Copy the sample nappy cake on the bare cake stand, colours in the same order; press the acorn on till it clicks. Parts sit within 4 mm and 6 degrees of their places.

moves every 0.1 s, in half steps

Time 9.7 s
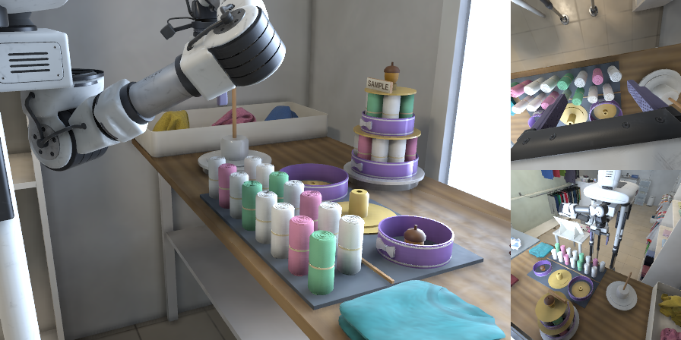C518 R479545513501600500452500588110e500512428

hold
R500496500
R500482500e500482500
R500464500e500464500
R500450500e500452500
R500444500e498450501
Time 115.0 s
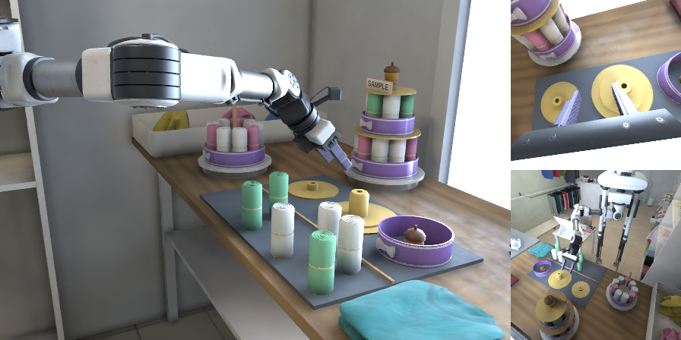C518 R551580513560574529545499411056e466521421

R572528429500520500500
R553530447500514500500
R531528468500510500500
R514518485
hold
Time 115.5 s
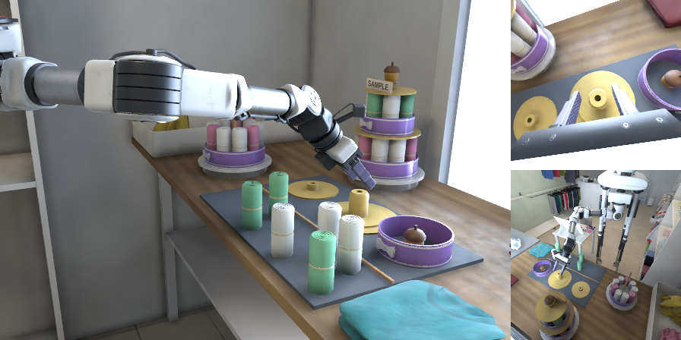C518 R563586501563574523535499406056e466526421

hold
hold
R498514501
R498530501
R498542501
R500544500
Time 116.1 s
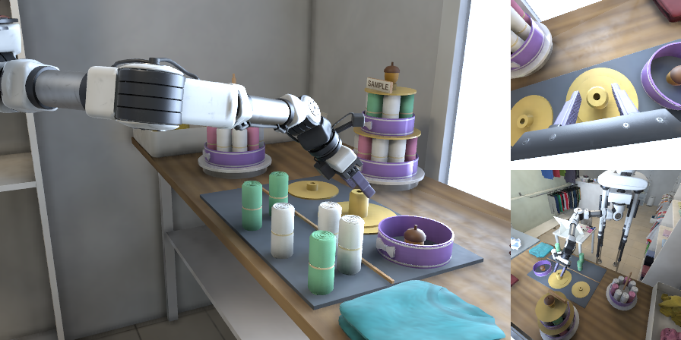C518 R563592501563574522535499406056e467529422

R498542501
R498536501
R498522501
hold
hold
R502500499499500498474
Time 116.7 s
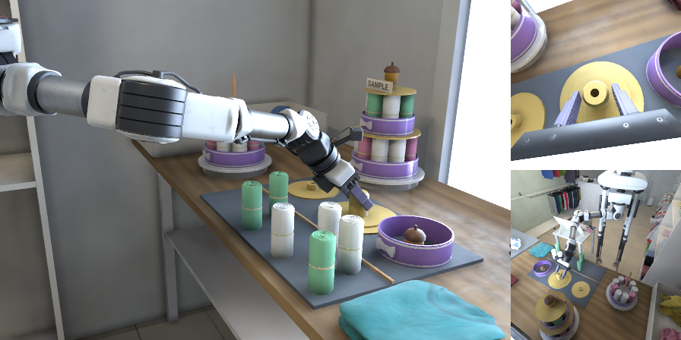C518 R563599501563574522534499406056e467534422

hold
R500500500
hold
hold
hold
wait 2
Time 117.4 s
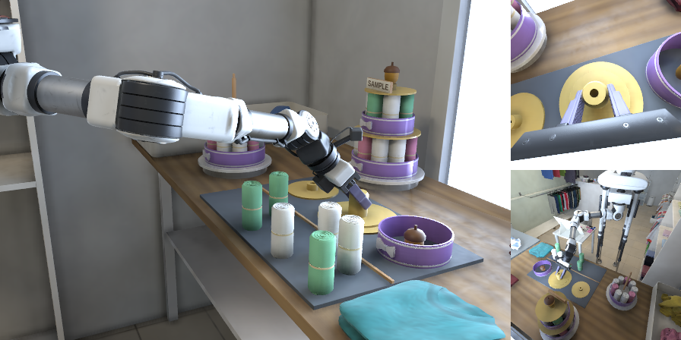C518 R563599501564574522534498406041e467534422

R498480501e500480497
R493458505
R482428516
R465410527
R450408540
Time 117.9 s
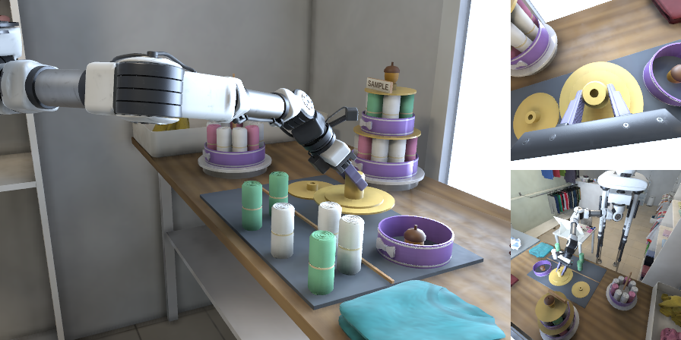C518 R560589503564574522534498406041e466525421

R439416549
R432426556501500502500
R425432561
R422438563e502454516
R420442564e503452522
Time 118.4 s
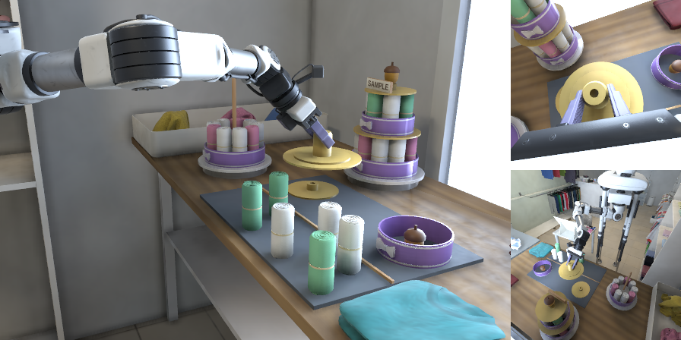C518 R541567518563574523534499406041e466513423

R420444564
R419448565
R419444565
R419444565
R419444565
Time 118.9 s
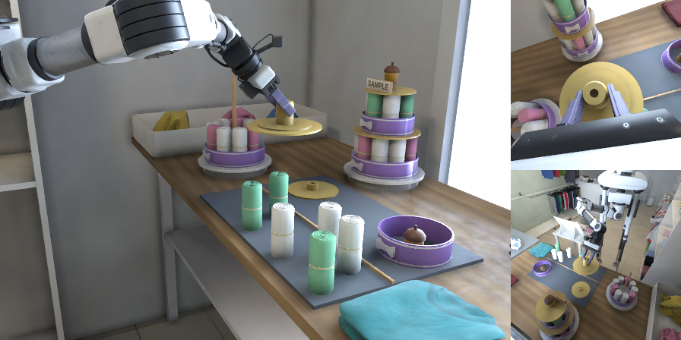C518 R523555533563574523534499406041e467503432

R419446565e513488552
R419446565e515494558
R419448565e511488563
R419444565e512494572
R419446565e510494576
